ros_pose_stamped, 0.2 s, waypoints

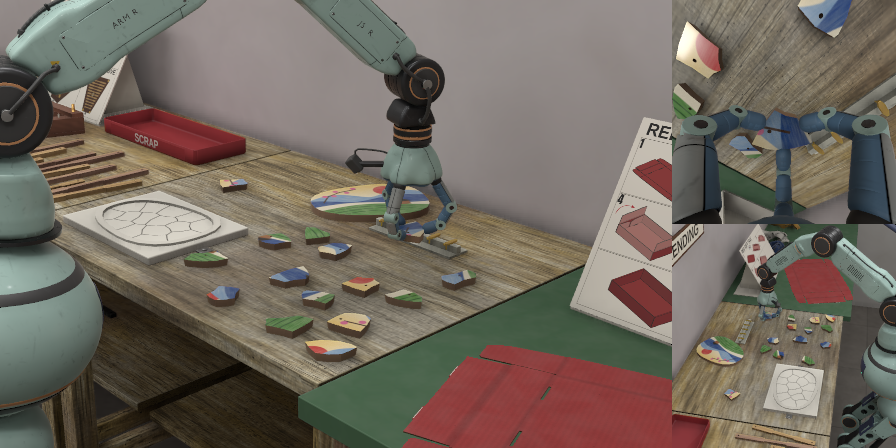R 550 -176 58, 0 0 -100, 95 32 0, 41, tips 0 -30 134, 24 13 132, -24 13 132. Base. Camera -548 -1307 660, 60 72 -35, 77 -64 1
pose: {position: {x: 0.5504, y: -0.1762, z: 0.0579}, orientation: {x: 0.583, y: 0.813, z: 0.001, w: 0.002}}
gripper: {position: 0.0406}
thumb: {thumb_x: 0.0000, thumb_y: -0.0302, thumb_z: 0.1338}
index: {index_x: 0.0240, index_y: 0.0129, index_z: 0.1319}
middle: {middle_x: -0.0241, middle_y: 0.0132, middle_z: 0.1320}
base: {forward: 0.0000, left: 0.0000, turn_left: 0.000}

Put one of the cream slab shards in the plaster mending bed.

pose: {position: {x: 0.5245, y: -0.1181, z: 0.0599}, orientation: {x: 0.475, y: 0.880, z: 0.001, w: 0.002}}
gripper: {position: 0.0260}
thumb: {thumb_x: 0.0000, thumb_y: -0.0249, thumb_z: 0.1318}
index: {index_x: 0.0168, index_y: 0.0099, index_z: 0.1280}
middle: {middle_x: -0.0160, middle_y: 0.0091, middle_z: 0.1282}
